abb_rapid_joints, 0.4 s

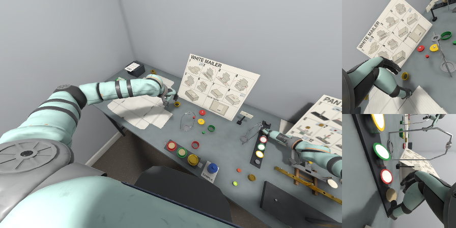R joints 43 65 -80 61 15 34 -6, 540 -418 36, 67 -9 -74, 30 94 16, 30, tips 13 10 91, 13 69 92, 5 36 62. L joints 54 55 -60 106 65 -64 57, 506 155 157, 0 0 -100, -89 45 0, 53, tips 13 -6 104, 17 -72 105, 3 -72 105. Torso joints 317. Base. Head 17 52. Camera 93 21 657, 55 18 -82, 29 -96 -2
T_ROB_R: MoveAbsJ [42.6,64.7,-80.4,61.2,14.6,33.6,-5.6], vmax, fine, tool0;
T_ROB_R: g_MoveTo 30.0;
T_ROB_R: Set_thumb [12.7,9.8,91.1];
T_ROB_R: Set_index [12.9,68.5,91.8];
T_ROB_R: Set_middle [5.0,36.4,62.4];
T_ROB_L: MoveAbsJ [53.5,55.3,-60.5,105.6,65.0,-64.1,56.8], vmax, fine, tool0;
T_ROB_L: g_MoveTo 52.8;
T_ROB_L: Set_thumb [12.5,-6.5,104.4];
T_ROB_L: Set_index [17.5,-71.6,105.3];
T_ROB_L: Set_middle [3.1,-72.3,105.2];
Set_torso [317.2];
Set_base [0.0,0.0,0.0];
Set_head [17.1,51.6];

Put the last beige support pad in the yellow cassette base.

T_ROB_R: MoveAbsJ [45.3,58.0,-83.8,49.8,11.8,37.7,-3.0], vmax, fine, tool0;
T_ROB_R: g_MoveTo 30.2;
T_ROB_R: Set_thumb [12.8,9.8,91.1];
T_ROB_R: Set_index [12.9,68.7,91.8];
T_ROB_R: Set_middle [5.0,36.4,62.5];
T_ROB_L: MoveAbsJ [53.5,55.4,-60.4,105.7,65.0,-64.1,56.9], vmax, fine, tool0;
T_ROB_L: g_MoveTo 53.3;
T_ROB_L: Set_thumb [13.0,-6.0,104.3];
T_ROB_L: Set_index [17.4,-71.8,105.3];
T_ROB_L: Set_middle [3.2,-72.6,105.2];
Set_base [-0.1,-0.1,0.0];
